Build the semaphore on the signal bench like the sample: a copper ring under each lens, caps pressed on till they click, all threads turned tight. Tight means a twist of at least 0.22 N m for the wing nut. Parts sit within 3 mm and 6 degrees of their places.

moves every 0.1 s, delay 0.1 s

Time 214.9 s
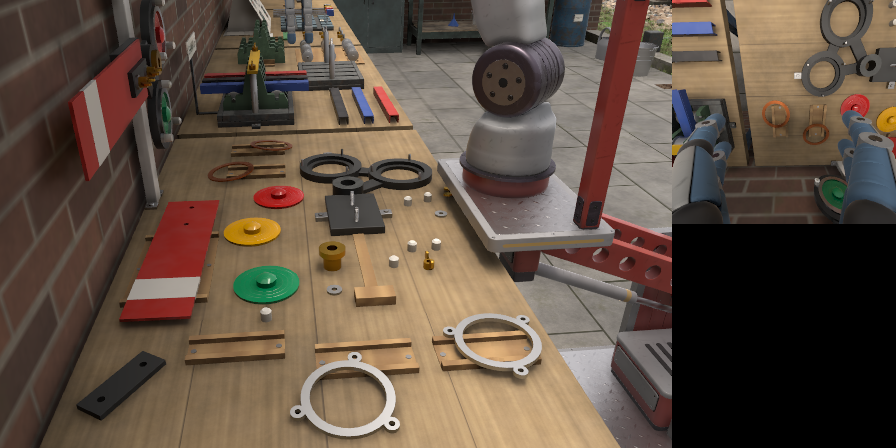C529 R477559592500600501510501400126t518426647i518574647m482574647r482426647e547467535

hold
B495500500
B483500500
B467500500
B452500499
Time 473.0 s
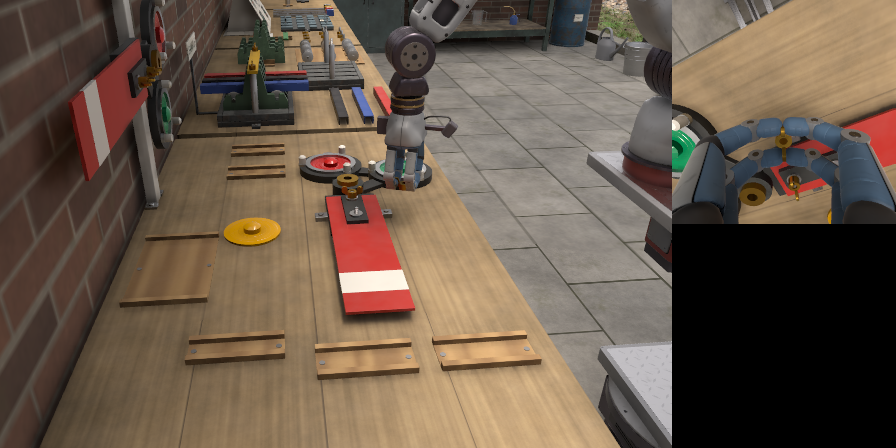C529 R527616504500600500482500402000t518492630i518507630m482507630r482492630e591484511

R485498488499466500500
R486499487499466500500
R486499488500466500500
R485499488500466500500
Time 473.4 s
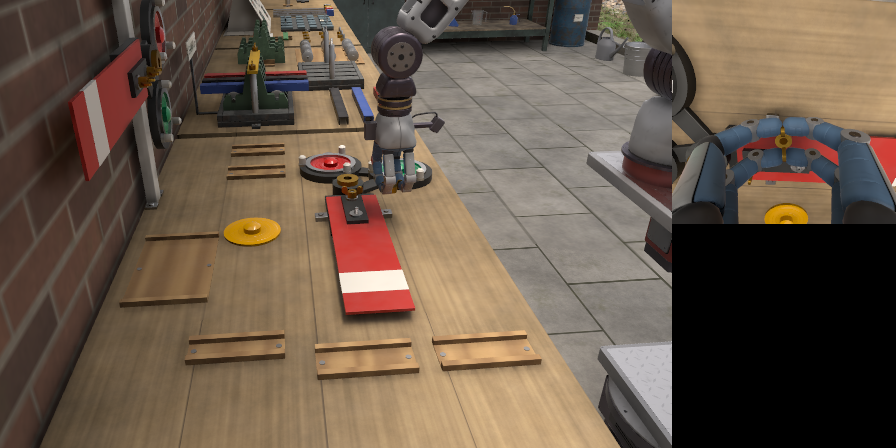C529 R521615499500600500530500405000t518492630i518507630m482507630r482492630e588487508

R485500488500466500500
R486501488500466500500
R486500488500466500500
R485501488499466500500
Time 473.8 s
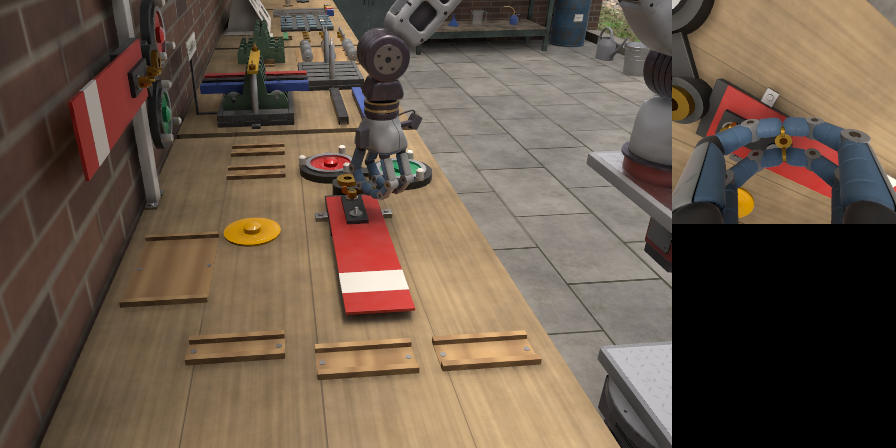C529 R515615494500600500571500429000t518492630i518507630m482507630r482492630e585491506

R485500488499466500500
R486501488499466501500t500505498i500491495
R486501488500466501500
R487502489500467500500
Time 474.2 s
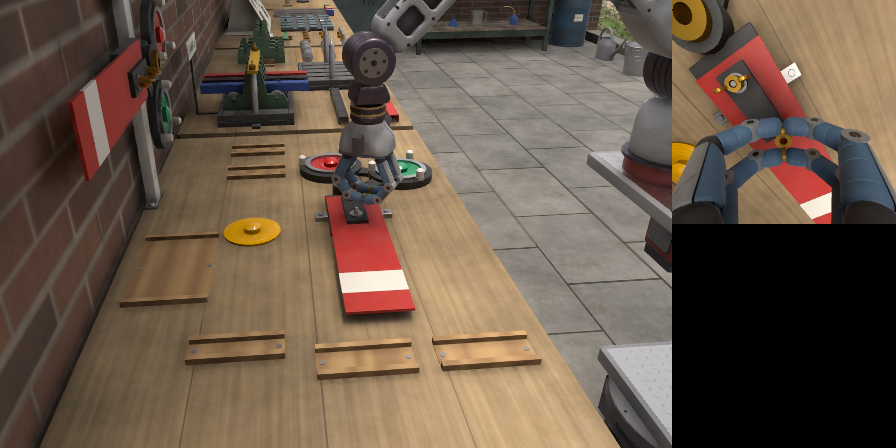C529 R509615489500600500595500470000t518492630i518507630m482507630r482492630e582494503

R489502491500474500500
R493502494499483500500
R496501496500490500500
R498501498500495500500
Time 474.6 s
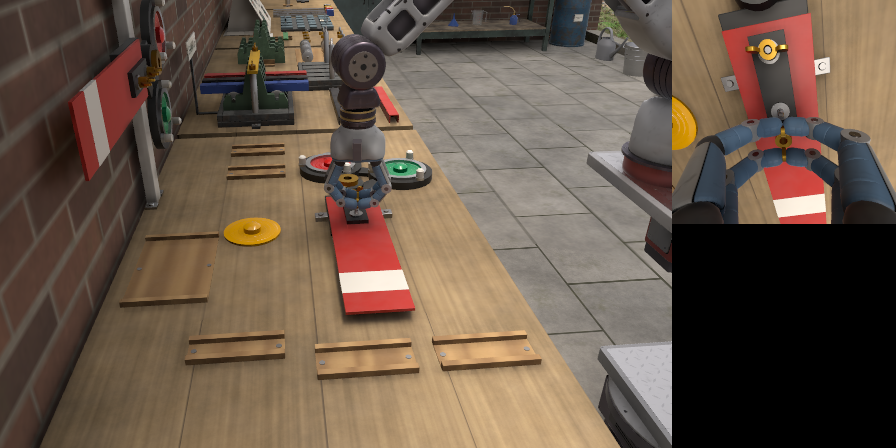C529 R506616486500600500600500497000t518492630i518507630m482507630r482492630e579497502

R499500499
hold
hold
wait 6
R500501506
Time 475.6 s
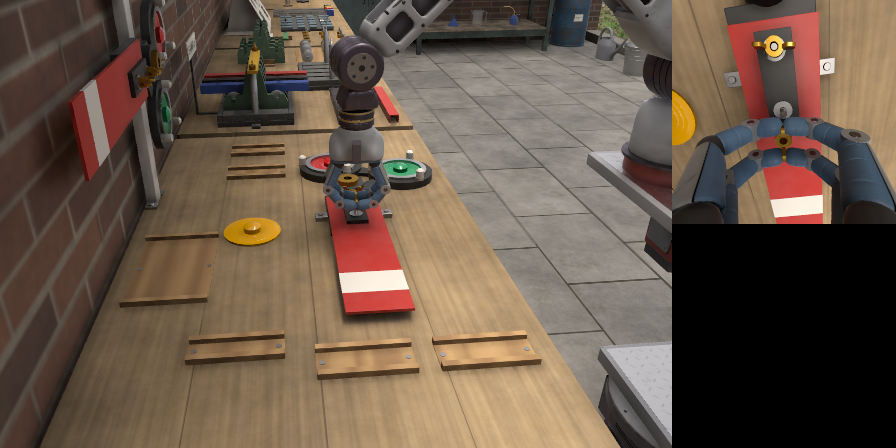C529 R505616486500600500600500499000t518492630i518507630m482507630r482492630e579497502

R500502511500500499500
R500503513
R500503510
R501502507
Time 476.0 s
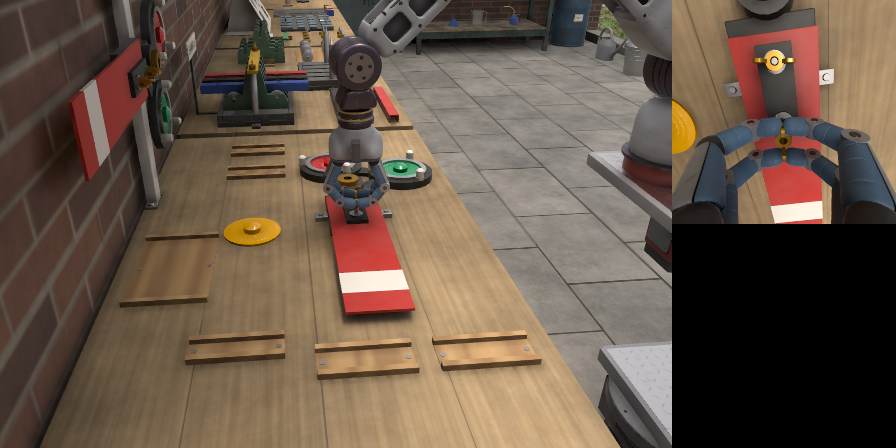C529 R506617490501600500600499499000t518492630i518507630m482507630r482492630e579498504

R500501505501500499500
R500503503
R500506501
R501507500
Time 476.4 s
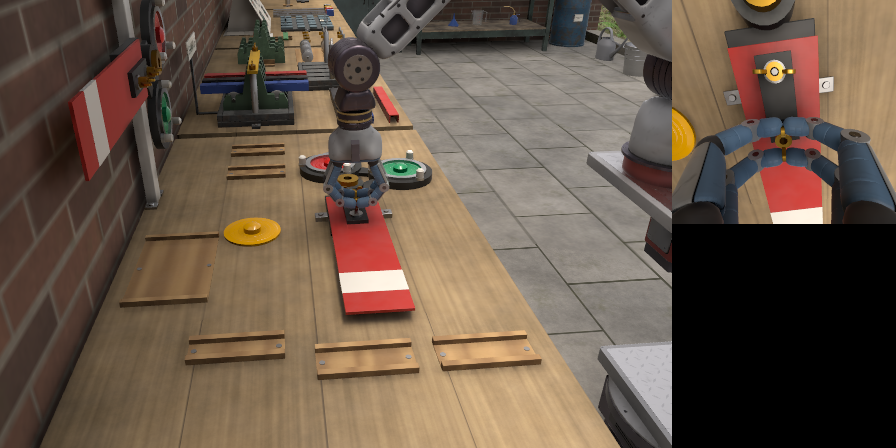C529 R506619492502600500600498499000t518492630i518507630m482507630r482492630e578499504

R500507500
R500505500
hold
hold
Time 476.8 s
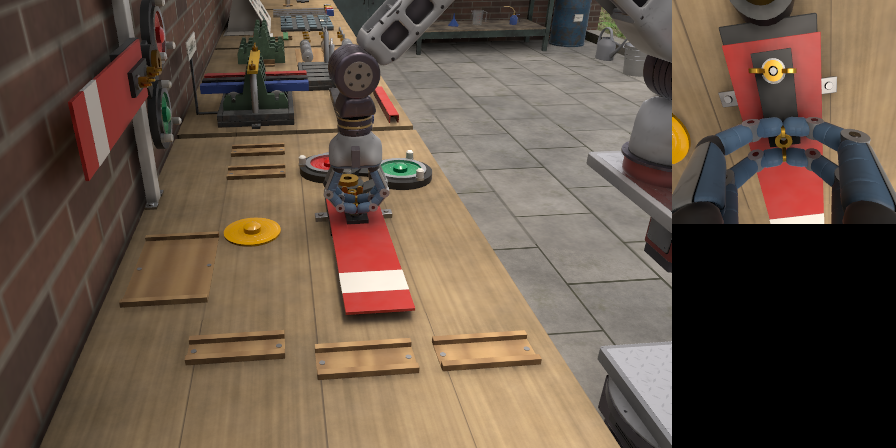C529 R506621491502600500600498499000t518492630i518507630m482508630r482492630e577499504

R500500500500523501500t500506496i500489493m500487492r500513491
R500500500500547502500t500508495i500487491m500485490r500515489
R500500500501559502500i500486491r500516489
R500500500501560501500
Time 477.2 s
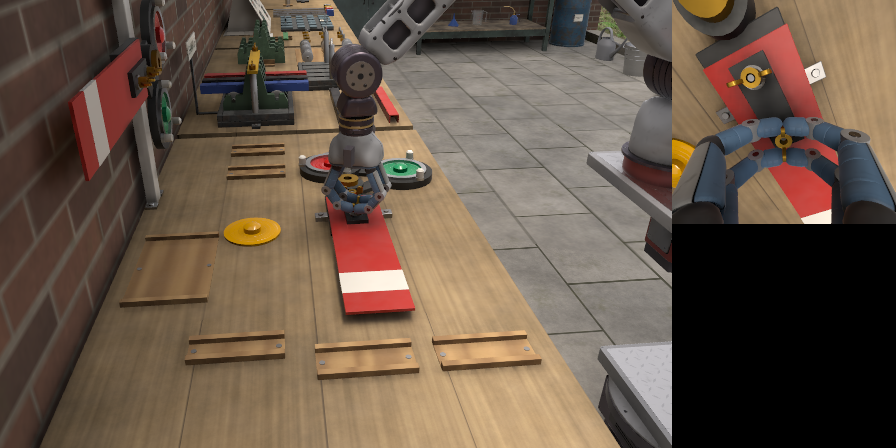C529 R506621491500600500586500450000t518492630i518507630m482508630r482492630e578499504

R500500500500561500500m500484490
R500500500500561500500
R500500500500561500500
R500500499500560500500
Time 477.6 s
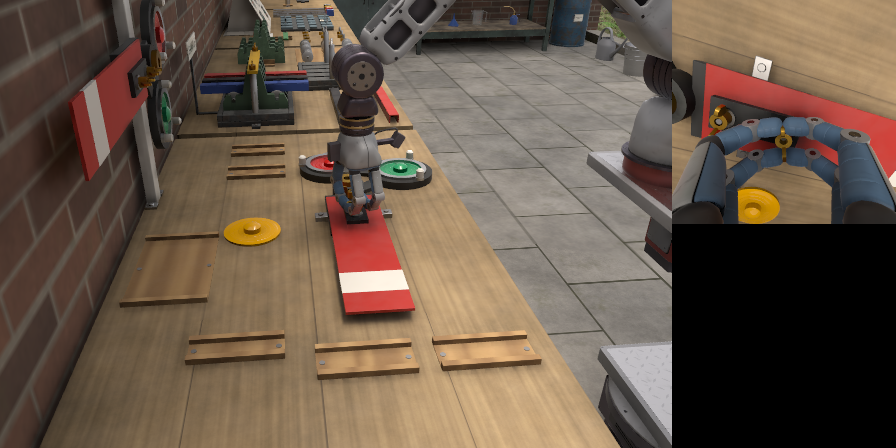C529 R506621491500600500520500402000t518492630i518507630m482508630r482492630e578499504

R500500500500560500500
R500500500501561500500
R500500500501561500500
R499500500500561500500
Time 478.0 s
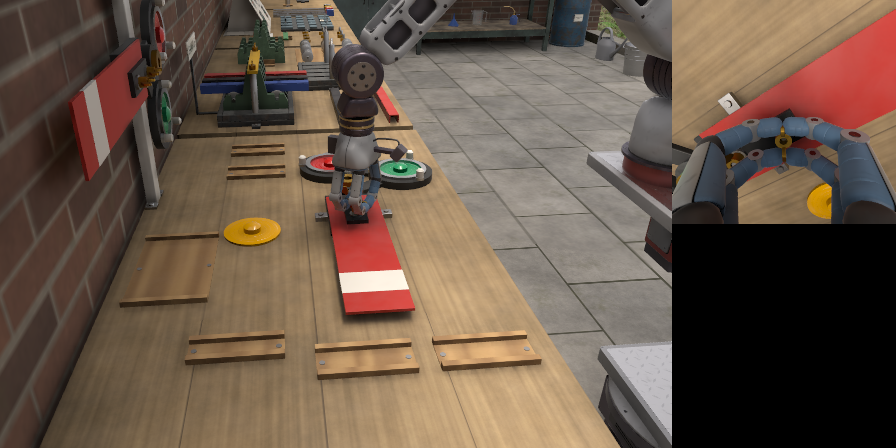C529 R505621491499600500439500420000t518492630i518507630m482507630r482492630e578499504

R499500500500560500500
R499500500500560500500
R500500500500561500500
R500500500500561500500
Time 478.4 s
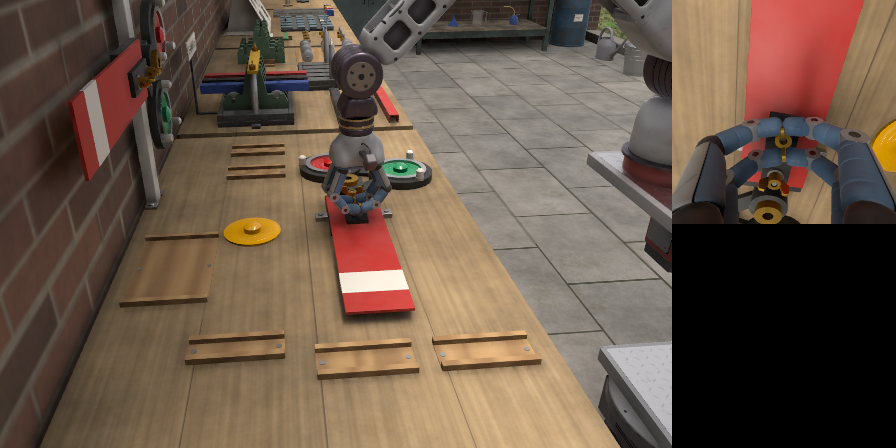C529 R505621491500600500400500492000t518492630i518507630m482507630r482492630e578499504

R499500500500561500500
R499500500501560500500
R499500500501561500500
R499500500500561500500
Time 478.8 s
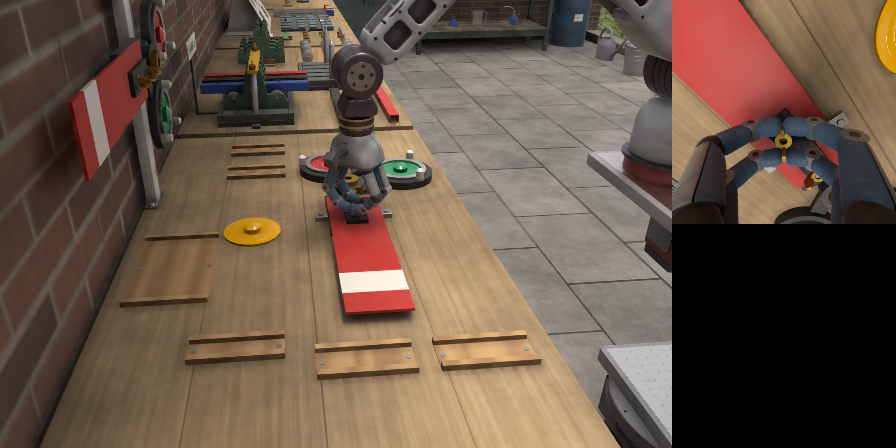C529 R505621491500600500428500570000t518492630i518507630m482507630r482492630e578499504

R500500500500561500500
R500500500500560500500
R500500500500560500500
R500500500500561500500
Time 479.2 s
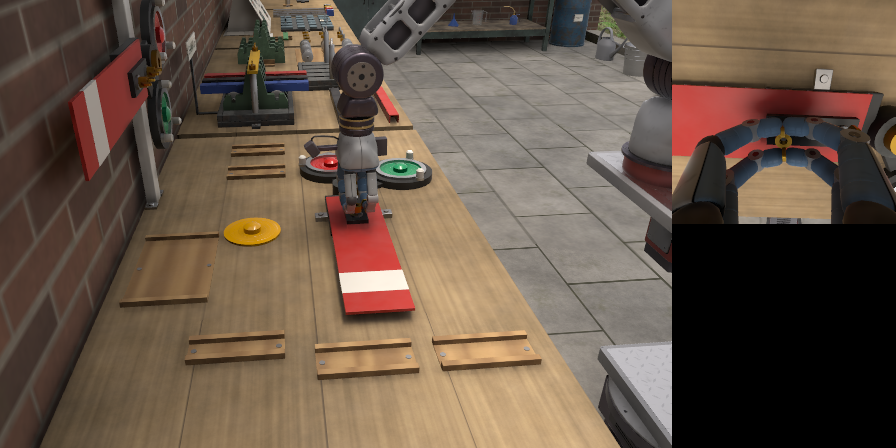C529 R506621492500600500505500600000t518492630i518507630m482507630r482492630e578499504

R500500500501561500500
R500500500501561500500
R500500500500560500500
R500500500500557500500t500506496i500489493m500488492r500512492
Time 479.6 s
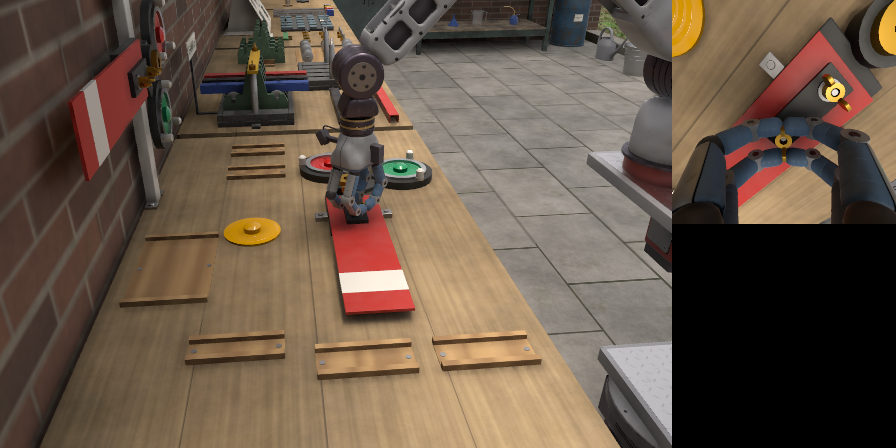C529 R506621491499600500578500563000t518492630i518507630m482507630r482492630e578499504

R500498500500537500500t500502499i500496498m500496498r500505498
R500495500t500499500i500500501m500500501r500500501
R500490500500497500500i500501500m500501500r500499500
R499486500500486500500t500500499i500501499r500499499
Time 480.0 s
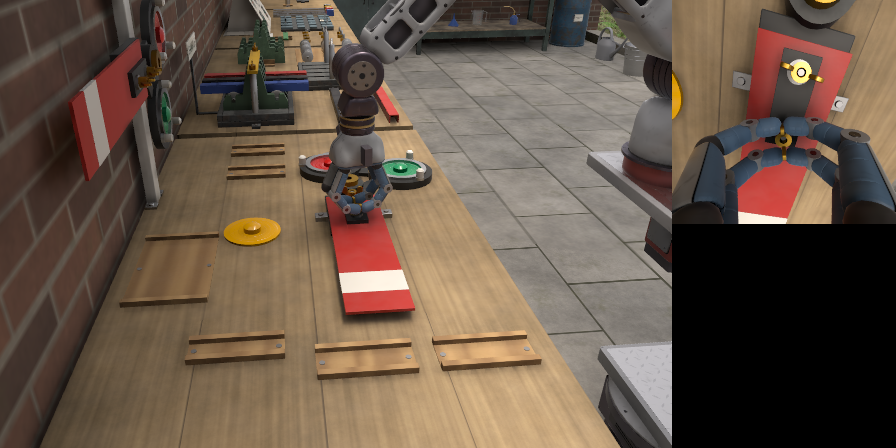C529 R506620491500600500593500536002t518490631i518508631m482509632r482491632e578498504

R499488500500467500500t500499500i500501499m500501499r500499499
R500494500500449500500t500497499i500503499m500503499r500497499
R500499500499438499500t500495500i500506500m500506500r500495500
R500500500499436499500r500495500
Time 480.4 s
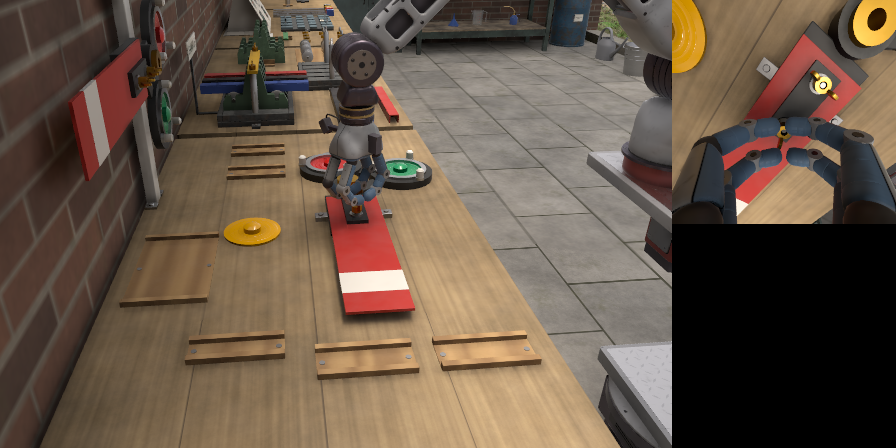C529 R506616491500600500555500584008t518487630i518511630m482511630r482488630e580496504

R499501500500436500500
R500500500500436501500
R500500500499436500500
R500500500499436500500
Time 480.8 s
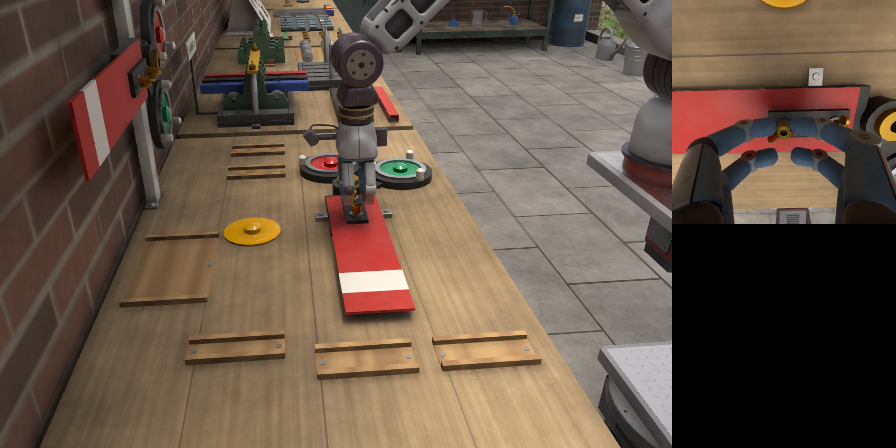C529 R505616491500600500469500595013t518485630i518514630m482515631r482485630e579497505

R500500500500437500500
R500500500500437500500
R500500499500436500500
R500500499499436500500
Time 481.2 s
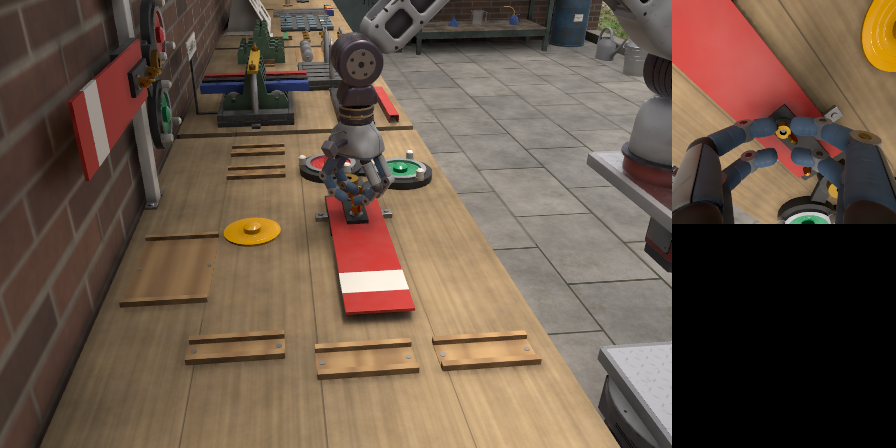C529 R505616491500600500407500536013t518485630i518515630m482515631r482485630e579497504

R500500499500436500500
R500500500500440500500
R500500500500461500500
R500500500500484500500
